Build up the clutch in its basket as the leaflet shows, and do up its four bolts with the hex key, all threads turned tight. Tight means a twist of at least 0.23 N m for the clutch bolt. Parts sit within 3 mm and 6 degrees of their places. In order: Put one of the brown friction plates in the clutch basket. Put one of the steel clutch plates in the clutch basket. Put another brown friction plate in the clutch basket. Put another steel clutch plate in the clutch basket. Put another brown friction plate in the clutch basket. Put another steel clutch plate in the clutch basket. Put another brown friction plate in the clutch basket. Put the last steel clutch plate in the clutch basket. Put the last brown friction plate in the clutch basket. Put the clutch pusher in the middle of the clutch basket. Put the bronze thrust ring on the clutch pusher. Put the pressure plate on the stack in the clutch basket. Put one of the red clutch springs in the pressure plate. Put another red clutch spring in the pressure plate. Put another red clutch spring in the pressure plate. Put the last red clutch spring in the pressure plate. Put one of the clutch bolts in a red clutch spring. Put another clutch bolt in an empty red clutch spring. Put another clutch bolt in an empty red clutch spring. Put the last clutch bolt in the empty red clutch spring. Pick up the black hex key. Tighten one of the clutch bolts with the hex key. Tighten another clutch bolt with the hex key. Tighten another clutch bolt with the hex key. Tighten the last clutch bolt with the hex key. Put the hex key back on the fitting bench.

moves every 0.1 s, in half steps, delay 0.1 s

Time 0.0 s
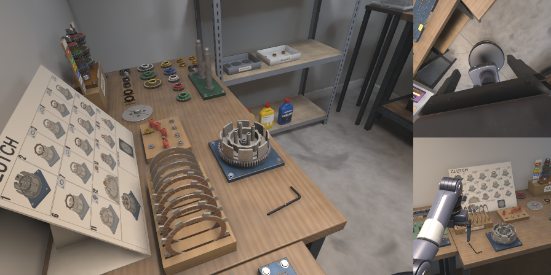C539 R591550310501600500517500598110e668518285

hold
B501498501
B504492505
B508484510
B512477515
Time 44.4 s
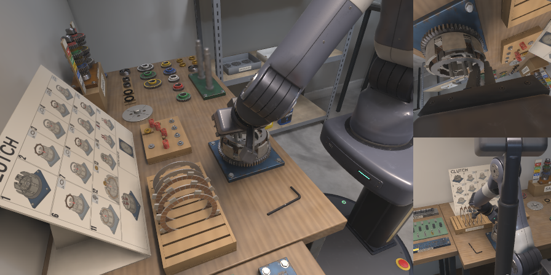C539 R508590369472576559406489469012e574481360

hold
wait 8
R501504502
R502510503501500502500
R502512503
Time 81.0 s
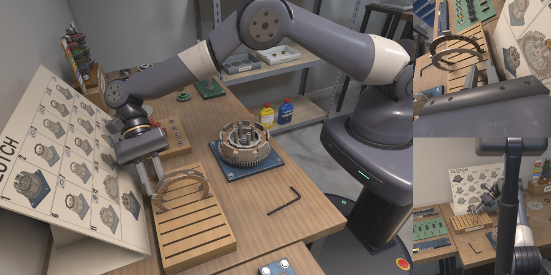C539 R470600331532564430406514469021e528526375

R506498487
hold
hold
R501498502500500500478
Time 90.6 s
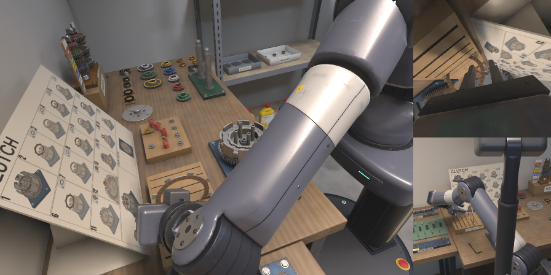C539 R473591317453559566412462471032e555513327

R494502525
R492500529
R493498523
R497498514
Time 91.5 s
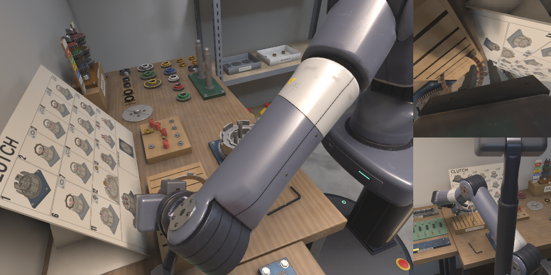C539 R471591322453559566412462471021e554511330

hold
hold
hold
R501476502
R502450503498500501500
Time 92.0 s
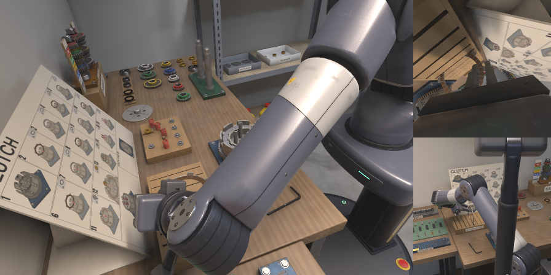C539 R471590322453559566412462471017e554510330

R507428507494500499500
R512420516489498493500
R520422528478496488500
R526434538470494483500
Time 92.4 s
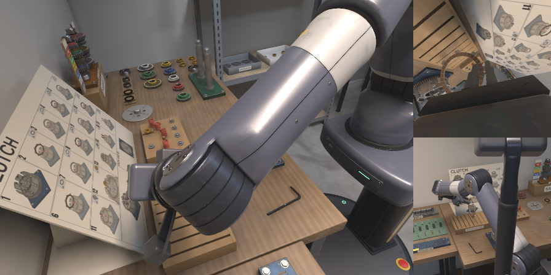C539 R473574325455567559411464473017e560498338

R532464544466492479500
R534494543463492478500
R536512541463492478500
R536516541463492478500
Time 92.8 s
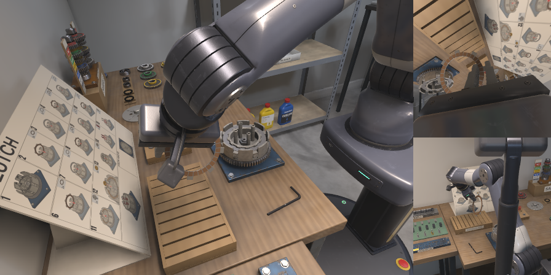C539 R480571333464586536407471476017e568486353

R535518544463492478500
R537520543463492478500
R536518541463492478500
R536516541463492478500
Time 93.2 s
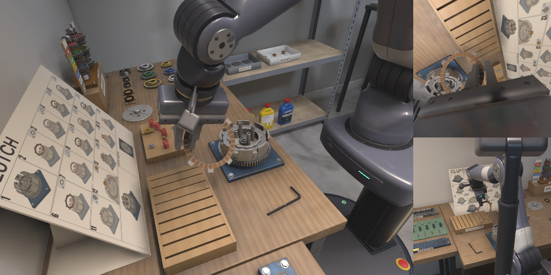C539 R488575342477597508405480477017e573480365

R536516541463492478500
R537516540463492478500
R537514540463492478500
R537514540463490478500
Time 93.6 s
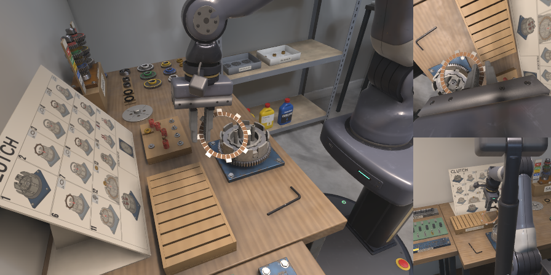C539 R496579351493598479403488477017e573479374

R534512540463490478500
R536512541462492477500
R538512542462492477500
R536512541464492480500
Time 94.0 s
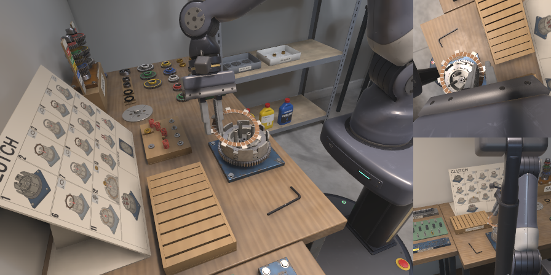C539 R503582360511587452404497473017e567482383

R529522534470492483500
R522534524478494488500
R513540513489496493500
R505538504
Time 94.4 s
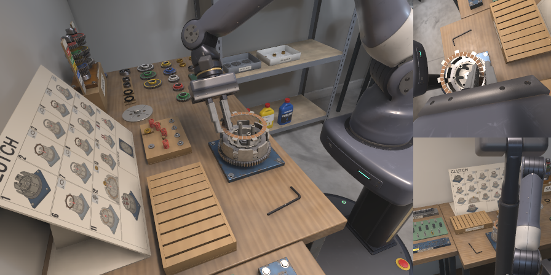C539 R508588365521576439405500469017e559488389

R503524501
hold
hold
hold
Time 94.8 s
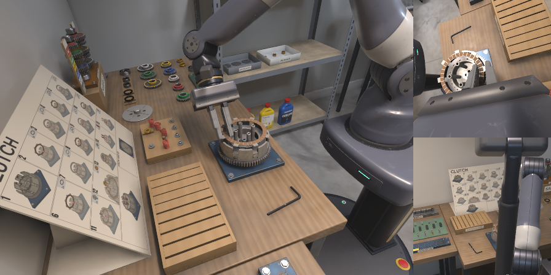C539 R508591365521577439405501468017e557489390

hold
hold
R501500497
hold
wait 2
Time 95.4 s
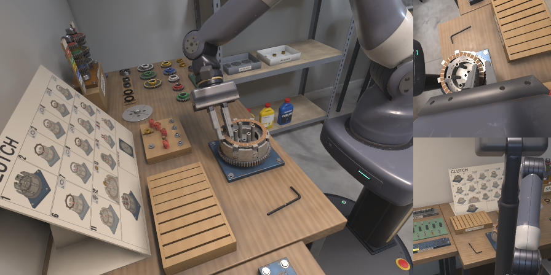C539 R508591365521577439405501468017e557489389

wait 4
R501502502
R501506502500498500500
R503508501
R502508499
R502506499
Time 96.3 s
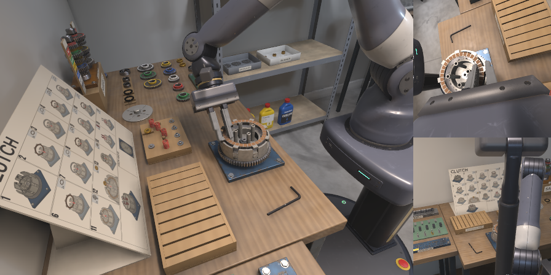C539 R508593365521577439405501468017e556490390

R500504500
hold
R501500502500500500510
R503500501500500500505
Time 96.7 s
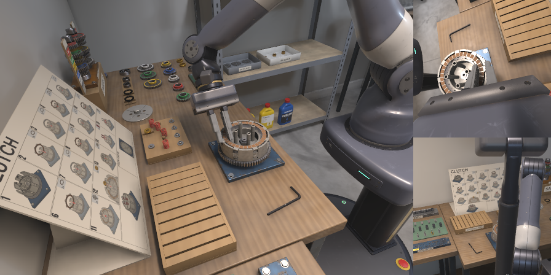C539 R508594365521577439405501468017e556490390

hold
hold
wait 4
R501476502
R497454502500502500500
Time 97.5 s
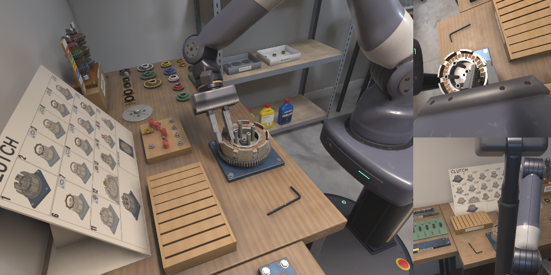C539 R508594365522576439405501468022e557489390

R477456505509510499500
R454474510519520500500
R437490513523526500500
R429500519528530499500
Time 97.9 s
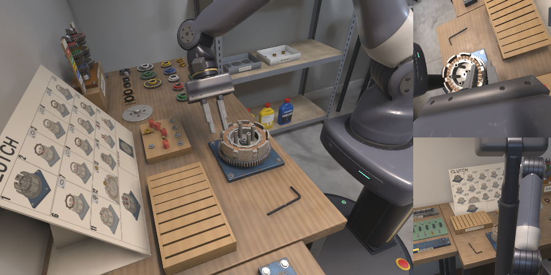C539 R501586367516582445403504478022e559488388

R425506519529532498500
R425504519531532500500
R426504518531532500500
R427504520529532498500
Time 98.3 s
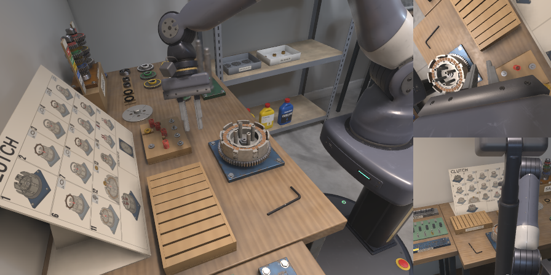C539 R485587371506592462400507502022e554491385

R427504520529532498500
R426504521531532500500
R428502521531532500500
R430502520531532500500
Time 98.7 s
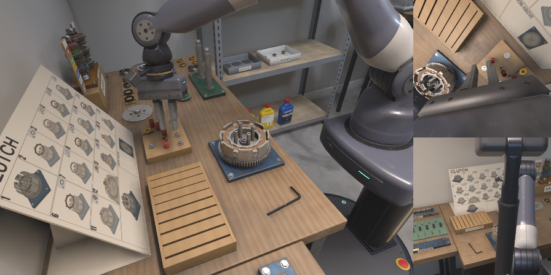C539 R468588375501599483404506527022e545499382

R442500517524526501500
R458500512519520500500
R479500508510512501500
R495500503503504501500
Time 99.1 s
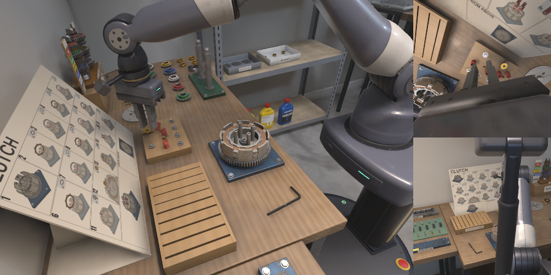C539 R457589378500600500410500544022e539507379

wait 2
R502498499
hold
R502498496 B500499500
R504500495 B500498500
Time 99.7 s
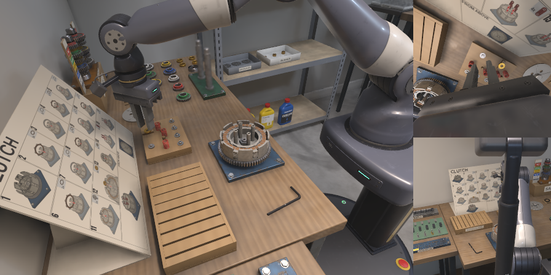C539 R456589379500600500411500545022e539507379

R504500495 B500496500
R506498494 B500495500
R506498491 B500495500
R507498489 B500494500
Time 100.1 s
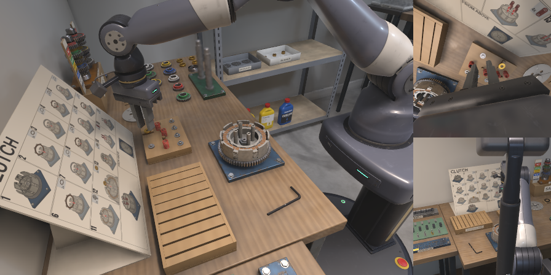C539 R457589379500600500411500545022e538506380

R506498487 B500493500
R506498487 B500492500
R508498483 B500491500
R509498480 B500490500
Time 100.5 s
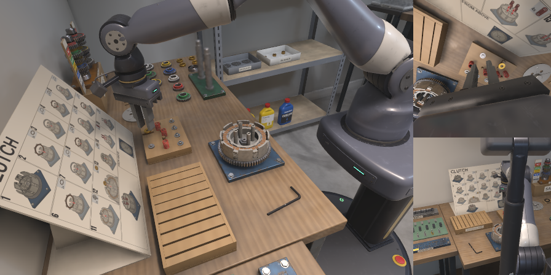C539 R457589378500600500411500545022e538505382

R507498481 B500490500
R509498480 B500489500
R509498478 B500488500
R509498478 B500487500
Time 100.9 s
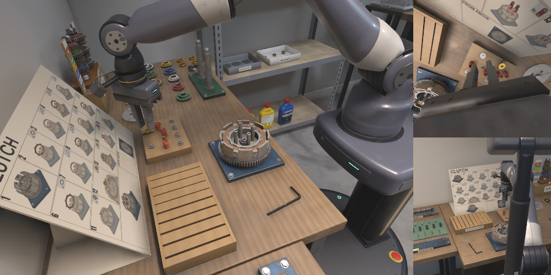C539 R457589378500600500411500545022e538504384

R511498476 B500487500
R512498474 B500486500
R512498474 B500486500
R511500472 B500485500
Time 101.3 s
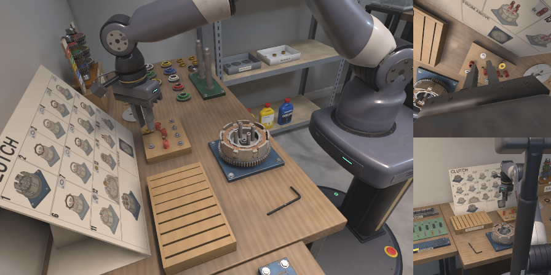C539 R457589378500600500411500545022e537503387

R511498472 B500485500
R512498471 B500484501
R512498471 B500484501
R512498471 B500483500
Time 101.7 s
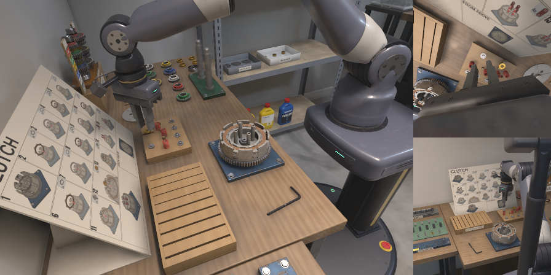C539 R457589378500600500411500545022e536502390

R513498468 B500483499
R513498468 B501483500
R513498468 B501483500
R513498468 B500483500
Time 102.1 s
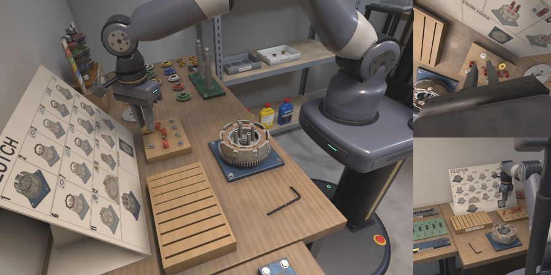C539 R457589378500600500411500545022e535501394

R514498470 B500483500
R513498468 B500483500
R512500466 B500482500
R513500468 B500483500
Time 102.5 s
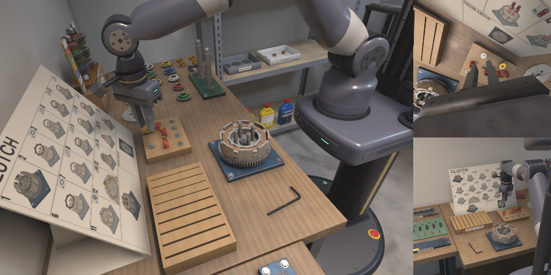C539 R457589378500600500411500545022e534501398

R512498471 B500483501
R511498469 B500483500
R512498471 B500483500
R512498471 B500484500
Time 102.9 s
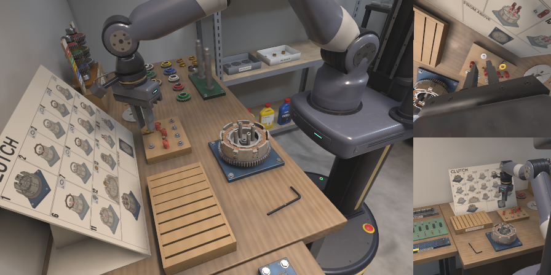C539 R457589378500600500411500545022e533500402

R512498471 B500485500
R512498471 B500485500
R512498474 B500485500
R512498474 B500485500
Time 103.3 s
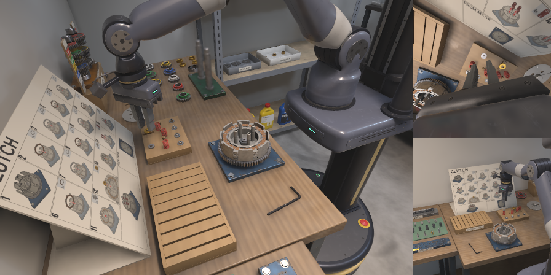C539 R457589378500600500411500545022e532500405

R510498475 B500486500
R509498478 B500487500
R509498478 B500488500
R511498479 B500488500
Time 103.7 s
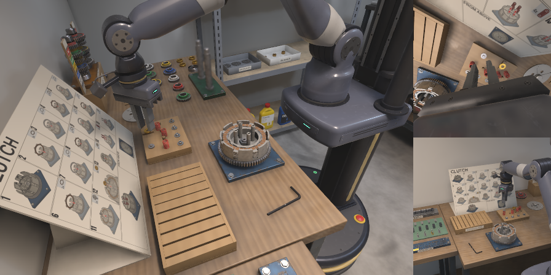C539 R457589378500600500411500545022e531501408

R509498480 B500489500
R508498483 B500489500
R508498483 B500490501
R508498486 B501491501
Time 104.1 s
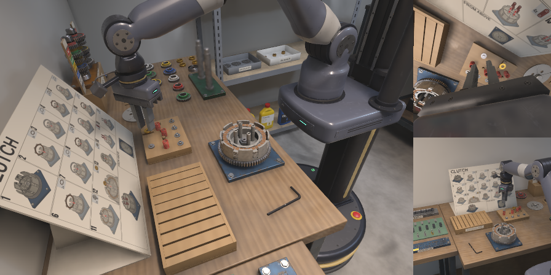C539 R457589378500600500411500545022e530501411

R506498487 B501492500
R504500488 B500493499
R505498490 B499494500
R506498491 B500495500
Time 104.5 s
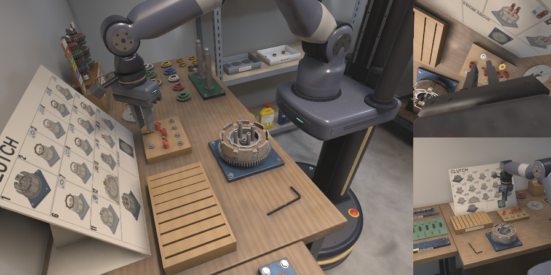C539 R456589378500600500411500545022e529501412

R506498494 B500496500
R504500495 B500497500
B500498500
hold
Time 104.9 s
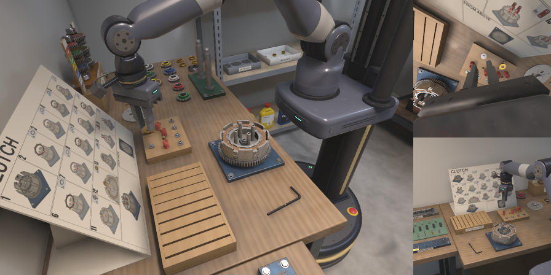C539 R457589378500600500411500545022e529501413

R501498502
hold
hold
R500522504
R499546506
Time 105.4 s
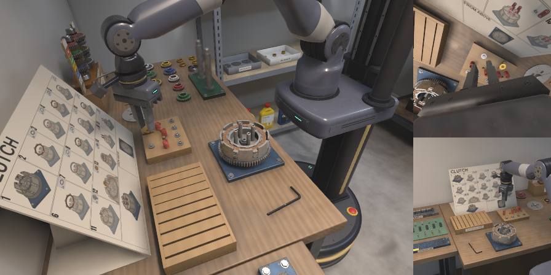C539 R457590378500600500411500545022e528502413

R499554506
R500544504
R502526503
hold
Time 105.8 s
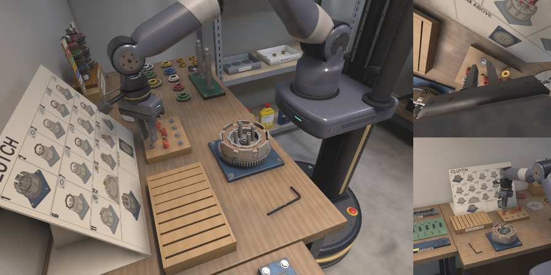C539 R456600379500600500411500545022e526505412

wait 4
R500498504
hold
hold
hold
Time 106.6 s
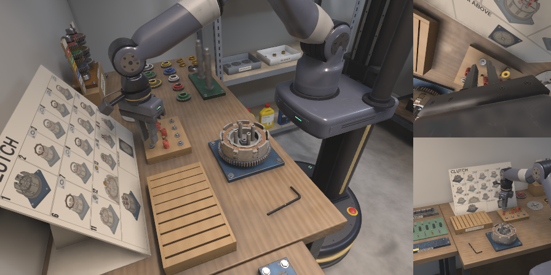C539 R456600379500600500411500545022e526505412

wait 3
R500504500500500500491
R498512501
R498516501
R501516502
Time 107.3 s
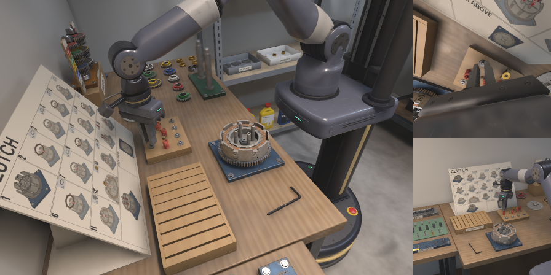C539 R456603379500600500411500545013e525506412

R501512502
R501510502
hold
hold
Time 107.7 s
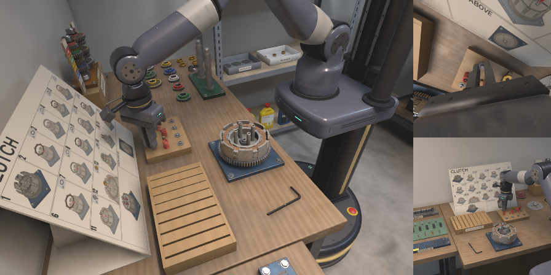C539 R456605379500600500411500545013e524507411

R503498501500500500487
hold
R501498502
hold
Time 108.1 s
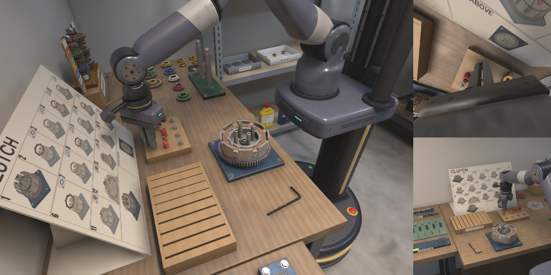C539 R456605379500600500411500545006e524507411

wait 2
R504478502
R510456501
R538444497
R570446494
